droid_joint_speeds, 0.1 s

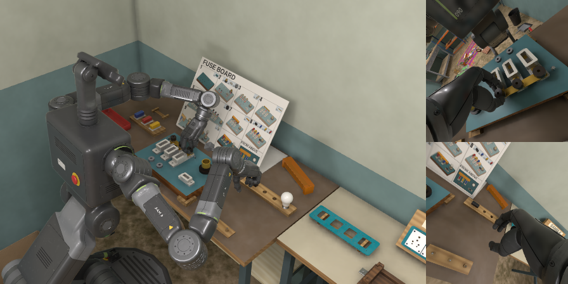R joints 143 105 -114 130 78 -80 27, 359 -416 172, 0 0 -100, 100 0 0, 31, tips 15 24 124, 23 69 125, 6 70 125, -10 40 66, -22 39 60. L joints 93 1 -91 61 122 -103 -113, 430 -39 77, 0 -1 -100, 100 6 0, 17, tips 17 -31 124, 25 -62 126, 7 -63 125, -10 -42 56, -22 -41 51. Torso joints 225. Base. Camera -508 -1193 1272, 53 58 -62, 74 -67 1

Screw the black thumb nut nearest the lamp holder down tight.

[0.00, 0.00, 0.00, 0.01, 0.00, -0.01, 0.01, 0.68, 0.000, 0.000, 0.000, 0.000, 0.000, 0.000, 0.000, 0.000, 0.000, 0.000, 0.000, 0.000, 0.000, 0.000, 0.000, 0.00, 0.01, 0.01, 0.01, -0.01, 0.00, 0.00, 0.97, 0.010, 0.076, 0.020, 0.011, -0.043, 0.011, 0.010, -0.033, 0.011, 0.000, 0.000, 0.000, 0.000, 0.000, 0.000, 0.000, 0.000, 0.000, 0.00]
